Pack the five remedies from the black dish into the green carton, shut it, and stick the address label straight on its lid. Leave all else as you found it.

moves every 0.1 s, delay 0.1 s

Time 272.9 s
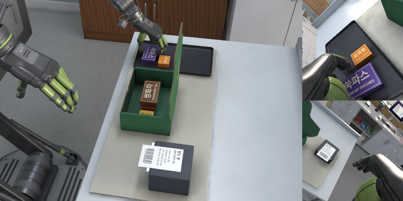C543 R447636400501600500599499484096t515488623i521606624m504606625r487607622l472604602e371635371 L502721552500600500402500518050t515487624i524422625m507422625r490460566l479461559e432675619

Lt500497500i499501500
Lt501491499i499501500m500502499r500500498l500499498
L499498501t501488499i499502500m500504499r500500497l501500497
L499489501i500504499r500500497l501500497
L500479498t500490499i500507499m500507499r500500497l501499498
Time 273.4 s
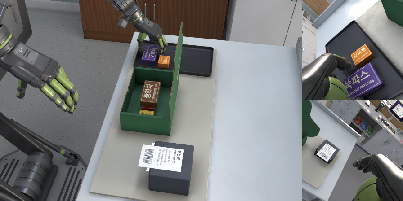C543 R447636400501600500599499484096t515488623i521606624m504606625r487607622l472604602e371635371 L502721552500600500402500518048t515485624i523422626m507422625r490460563l479461557e432675619

L501470489r500500497l501500498
L502466477t500490499r500500497l500500498
L504469466i499505500r500500497l500500498
L505475458
L504480454t501489499r500499498l500499498e534500462
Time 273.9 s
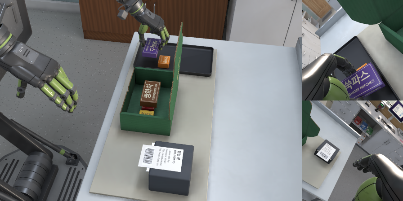C543 R447636400501600500599499484096t515488623i521606624m504606625r487607622l472604602e371635371 L504705541500600500402500518047t515486624i524424626m507423625r490460559l479460554e440674613

L503482452e532498460
L501486451e528500459
L499490451i500505499m499505499r500499498l500499499e525500456
L497494451500499500500e521501456
L495497451e517502455
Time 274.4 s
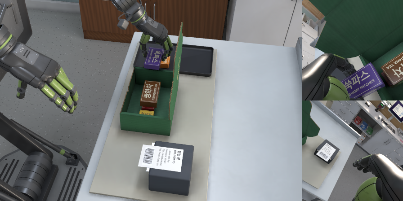C543 R447636400501600500599499484096t515488623i521606624m504606625r487607622l472604602e371635371 L505698514500600500402500517047t515486624i524424626m506423625r490459557l478459551e457674591

L494500453t500489499r500498499e513502457
L494503457e510500460
L495503466
L496502477
L497500489
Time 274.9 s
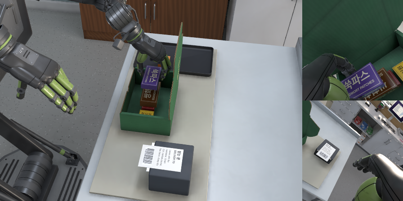C543 R447637400501600500599499484096t515488623i521606624m504606625r487607622l472604602e371635371 L503699491500600501401499517047t515486624i524424625m506423625r490457556l478459551e463674569

hold
hold
hold
hold
hold
L499509502499499500500
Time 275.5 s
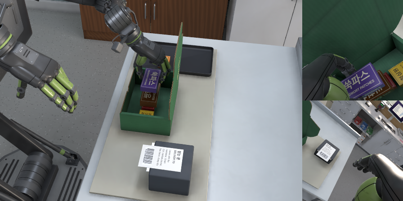C543 R447636400501600500599499484096t515488623i521606624m504606625r487607622l472604602e371635371 L502700489500600500401500517047t515486624i524424625m506423625r490457556l478459551e464674566

L499519504499498500500
L498524504500498500500
L499520502
L499512501500499500500
hold
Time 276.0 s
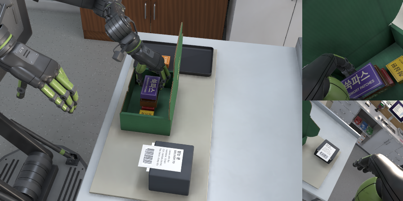C543 R447636400501600500599499484096t515488623i521606624m504606625r487607622l472604602e371635371 L502709490500600500401500514047t515486624i524424625m506423625r490457556l478459551e462679567

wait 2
Lt500494500i500502500m500503500
Lt499500500i500501500m500501500
Lt500502500i500498500m500498500
Lt500504500i500496500m500496500
Lt501505500i500493500m500493500r500501502l500501501
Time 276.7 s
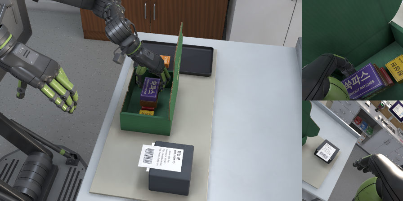C543 R447636400501600500599499484096t515488623i521606624m504606625r487607622l472604602e371635371 L502710490500600500401500514050t514488625i524423626m506422626r490457556l478459551e461680567

Lt501503500r500504503l500501504
Lt500501500m500497500r500502506l500501503
Lt500499500r500501504l501501505
Lr500500503l501501504
Lr500500502l501501504
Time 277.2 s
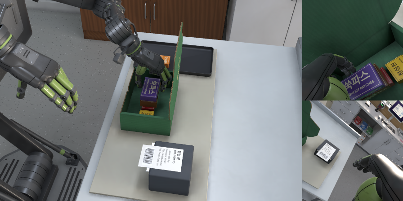C543 R447636400501600500599499484096t515488623i521606624m504606625r487607622l472604602e371635371 L502710490500600500401500514060t515491625i524416626m506416626r490460561l478460555e461680567

L499494501r500500502l500500502
L499486502r500500502
L500479508r500500502l500500501
L502475520r500500502
L504480532e499489528
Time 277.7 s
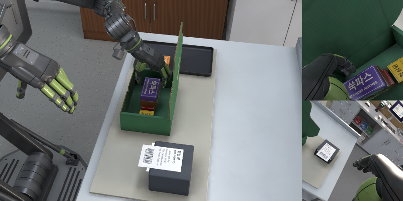C543 R447636400501600500599499484096t515488623i521606624m504606625r487607622l472604602e371635371 L502705491500600500401500514060t515490625i524416626m506416626r490460564l478461559e462678568

L505491543500501500500
L507498548
L508502548500501500500
L510505547500501500500
L511508546500501500500
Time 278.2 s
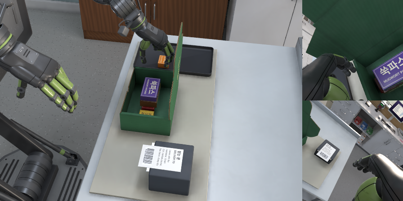C543 R447636400501600500599499484096t515488623i521606624m504606625r487607622l472604602e371635371 L506700513500600500401500515060t515490625i524416626m506416626r490460566l479461560e458675587

L512510544500501500500
L513511542500501500500e483496529
L512511535
L510509525
L506506514
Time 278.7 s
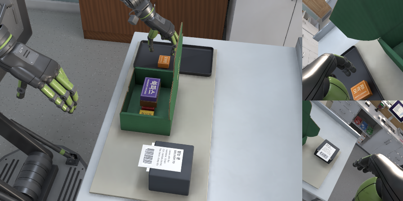C543 R447636400501600500599499484096t515488623i521606624m504606625r487607622l472604602e371635371 L513706535500600500401500517060t515490625i524416626m506416626r490460566l479461560e448674604

L502502506
hold
hold
L499507500t500498500i500501500m500502500
L499516500t500494500i500503500m500504499r500500499l500500499
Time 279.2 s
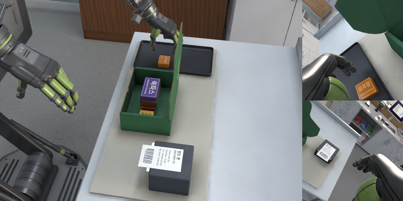C543 R447636400501600500599499484096t515488623i521606624m504606625r487607622l472604602e371635371 L514708539500600500401500517060t515490625i524416626m506416626r490460566l479461560e447674605

L499522500500501500500t500499500i500501500m500501500r499500500l501500500
L499522500t500495500i500503500m500503500r500500499l500500499
L499518500t500499500i500501500m500501500r500500501l500500501
L499512500t500494499i500503499m500504499r500500499l500500499
L499506501t500501500i500501500m500501500r500500501l500500501
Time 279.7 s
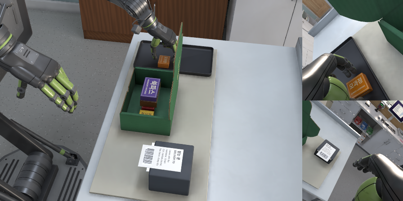C543 R447636400501600500599499484096t515488623i521606624m504606625r487607622l472604602e371635371 L514718539500600500402500518051t515485625i524419626m506420625r490460565l479461559e445679605

hold
L499499501
hold
Lt500495500i500505500m500505500
hold
Li500505500m500505500
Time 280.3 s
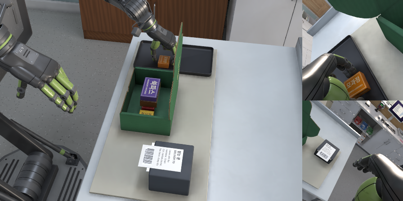C543 R447636400501600500599499484096t515488623i521606624m504606625r487607622l472604602e371635371 L514720539500600500402500518049t515485625i524421626m506422625r490460566l478461560e445679605

Lt500496500i500506500m500505500
Lt500496500i500506500m500505500
Lt500499500i500506500m500505500
Lt500497499i500502499m500501499l501500499
Lt501491498i499503499m500502499r500500498l501500498
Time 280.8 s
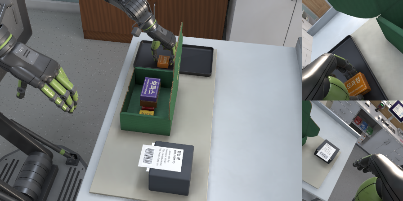C543 R447636400501600500599499484096t515488623i521606624m504606625r487607622l472604602e371635371 L514720539500600500402500518037t515481625i524429626m506429626r490460566l478461560e445679605

L499498501t501487498i499503499m500503499r500500497l501500497
L499489501t501489498i499504499m500504499r500500497
L499477499i500506499m500505498r500500497l501500497
L495466491r500500497
L490461481r500500497l500500498
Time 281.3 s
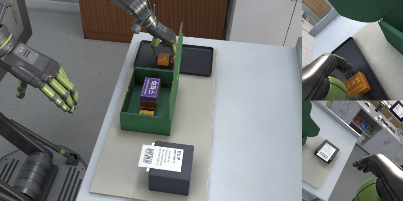C543 R447636400501600500599499484096t515488623i521606624m504606625r487607622l472604602e371635371 L514716538500600500402500517036t515479624i524428625m506429625r490460563l479461557e445678605

L487464470m500505499r500500497l500500498e518488482
L485470462
L485478456r500499498l500499498
L486484453
L487489451
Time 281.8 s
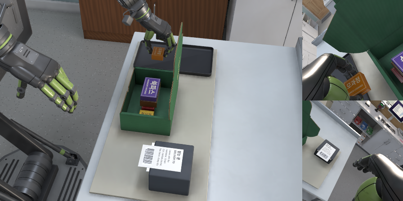C543 R447636400501600500599499484096t515488623i521606624m504606625r487607622l472604602e371635371 L508699521500600500402500518036t515479624i524429625m506429625r491460559l479460553e455673594

L489494450r499499498l500499499
L490499449500499500500e514499455
L491501449e511498454
L491502449r500498499l500499499e508498453
L492502449e504499453
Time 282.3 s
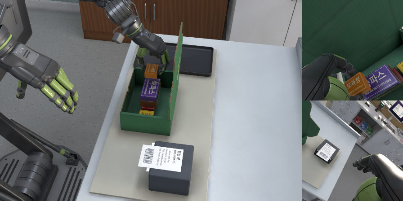C543 R447637400501600500599499484096t515488623i521606624m504606625r487607622l472604602e371635371 L502697493499600501401499517036t515479624i524429625m506429625r490459556l478459552e464673569

L492502452e501498454
L492501455e499495457
L493501465
L495501476
L497500489
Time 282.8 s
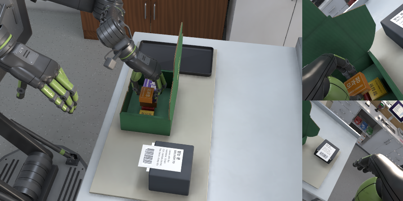C543 R447636400501600500599499484096t515488623i521606624m504606625r487607622l472604602e371635371 L498698468499600501401499517036t515479624i524429625m506429625r490457556l478458551e464671546

hold
hold
L499499501
L499501501
L499508501
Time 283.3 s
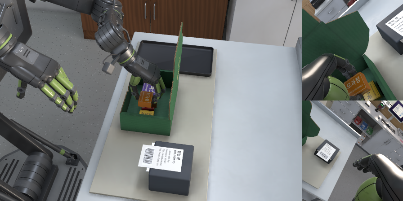C543 R447636400501600500599499484096t515488623i521606624m504606625r487607622l472604602e371635371 L498699465500600500401499517036t515479624i524429625m506429625r490457556l478458551e464671543

L499517502
L499526503
L500529503
L499527503
L499520502
